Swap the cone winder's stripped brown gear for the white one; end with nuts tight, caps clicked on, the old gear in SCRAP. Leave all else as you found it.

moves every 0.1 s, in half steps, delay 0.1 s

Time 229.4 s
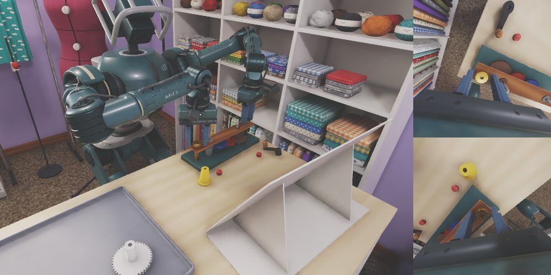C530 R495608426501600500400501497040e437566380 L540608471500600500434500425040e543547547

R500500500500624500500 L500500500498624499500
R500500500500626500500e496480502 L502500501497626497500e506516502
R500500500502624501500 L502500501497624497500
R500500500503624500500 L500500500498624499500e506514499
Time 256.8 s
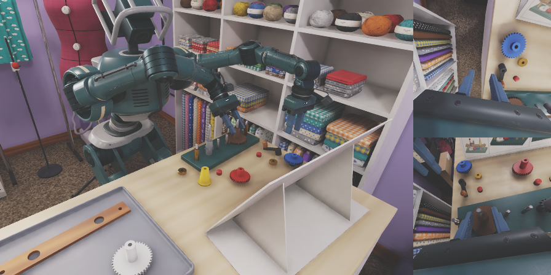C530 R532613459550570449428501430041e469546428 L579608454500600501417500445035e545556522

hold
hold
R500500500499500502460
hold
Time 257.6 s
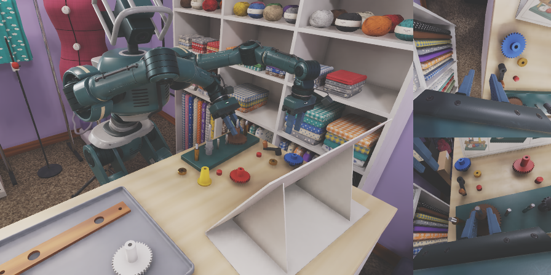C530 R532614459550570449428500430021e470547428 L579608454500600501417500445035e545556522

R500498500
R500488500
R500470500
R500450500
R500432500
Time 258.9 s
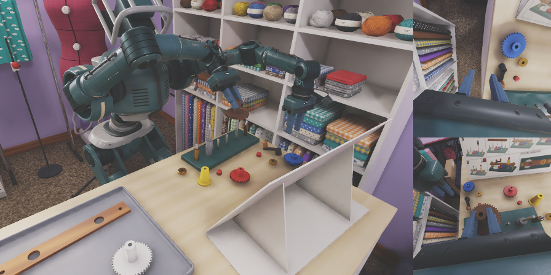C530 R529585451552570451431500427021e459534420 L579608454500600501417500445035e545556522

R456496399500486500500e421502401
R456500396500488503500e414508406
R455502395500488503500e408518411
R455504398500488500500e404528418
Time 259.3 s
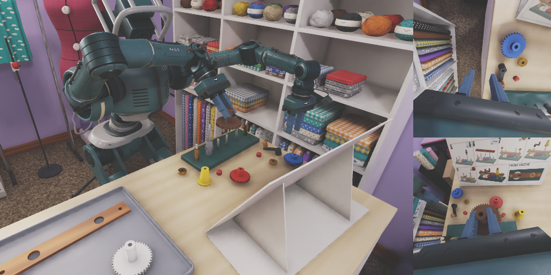C530 R519584429556570457439500421021e443534399 L579608454500600501417500445035e545556522

R456506399500486500500e399534424
R456508399500486500500e397540433
R458512400500488500500e398544444
R458516403500490500500e399548455
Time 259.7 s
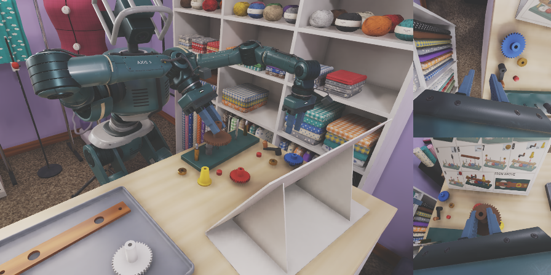C530 R510585408561570463447500415021e422541383 L579608454500600501417500445035e545556522

R466516422500490500500
R478514448
R489510475499496502500
R496506492
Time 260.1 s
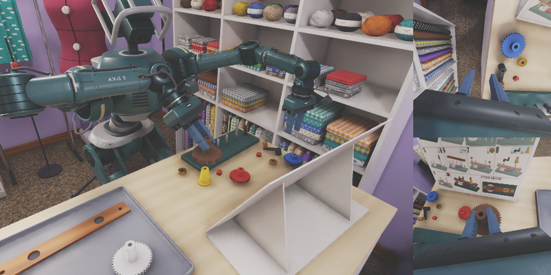C530 R504589393563570466452500412021e405550376 L579608454500600501417500445035e545556522

R498502499500500500500
R500500500
hold
B499497507
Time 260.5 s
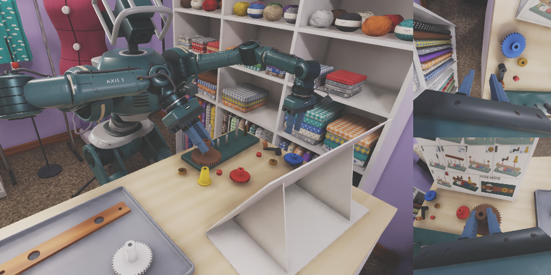C530 R504589393563570466453500412021e404551375 L579608454500600501417500445035e545556522

B497491523
B496483541
B495479552
B495479552
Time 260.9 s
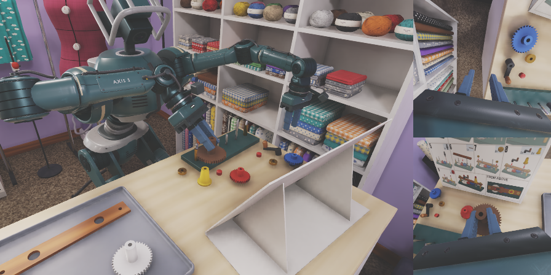C530 R508589397565570471460500409021e409551372 L578608464500600501421500438035e541556527

B496484540
B498492521
hold
hold
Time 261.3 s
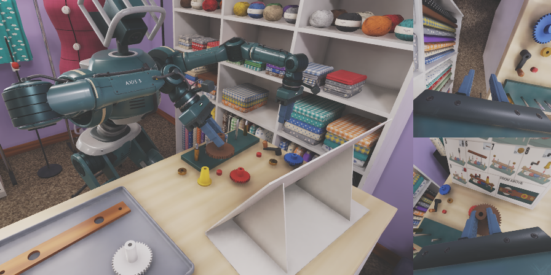C530 R514589401568570478469500405021e419551366 L576608475500600501428500431035e532556536

hold
hold
hold
R498486491500502500500
R495472478500506500500
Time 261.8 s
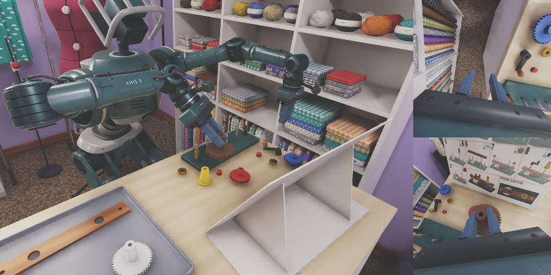C530 R514589401568570478468500405021e418551366 L577608475500600501428500431035e532556536

R490460451500510500500
R484456422500514500500
R479456405500514500500
R476462397500516500500
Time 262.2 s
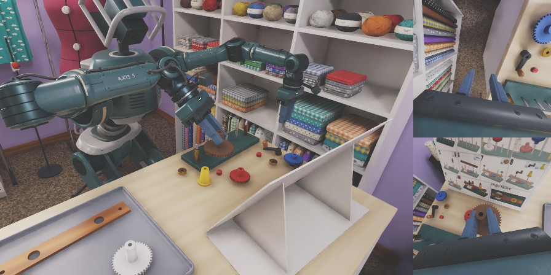C530 R512582392566570473462500407021e413551365 L577608475499600501428500431035e532556536

R476468394500516500500e455510493
R476472392500518500500
R476476392499518498500
R476482392499518498500
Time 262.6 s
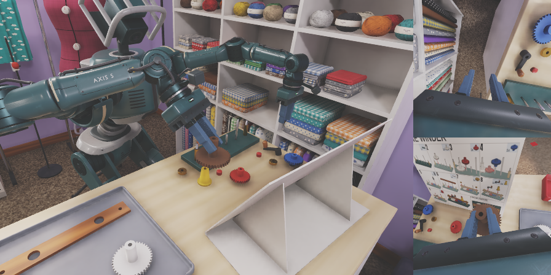C530 R507575370562571466452501412021e404553364 L576608475500600501428500431035e532556536

R475486390500516500500
R475488390498516501500
R475494390497516500500e484506500
R475500390499518498500
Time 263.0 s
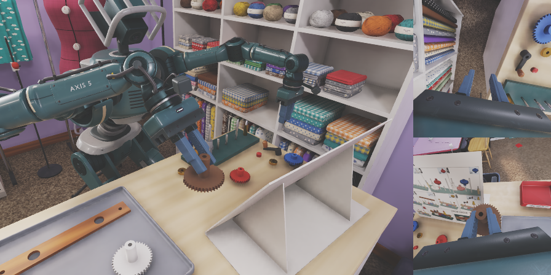C530 R501572347558571459442501419021e399557363 L576608475500600501428500431035e532556536

R475504390499518498500
R475510390500518500500
R476518392500516500500
R475526393500516500500
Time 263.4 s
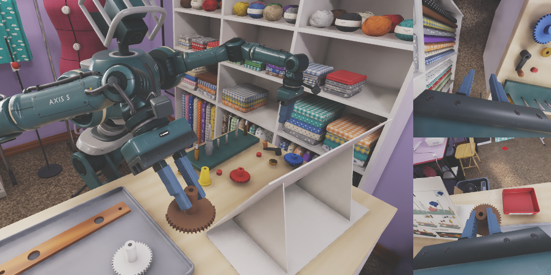C530 R496573324553570452432500426021e398559362 L576608475500600501428500431035e532556536

R474536396499516498500e506506498
R477544402499516498500
R479556410499518498500
R481570416500518500500
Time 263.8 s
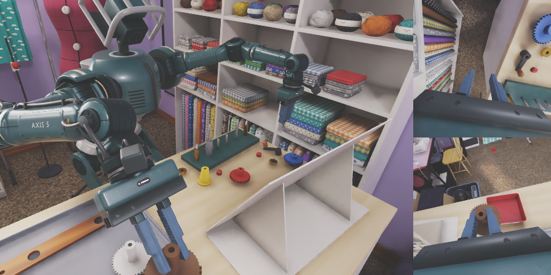C530 R491580302547570447424501435021e400561362 L576608475500600501428500431035e532556536

R483582428500516500500
R486590441500516500500
R491600458500516500500
R492602472500516500500
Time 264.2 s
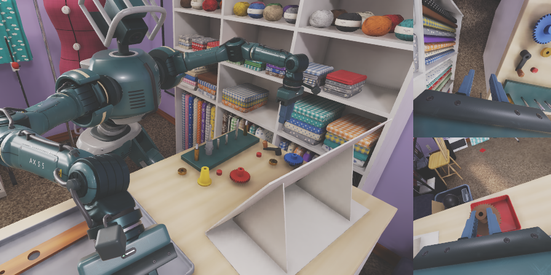C530 R487596286540571441417501444021e404566361 L576608475500600501428500431035e532556536

R496590485500514500500e510522499
R498570494499510498500e509516498
R500546500e504508499
R498530501
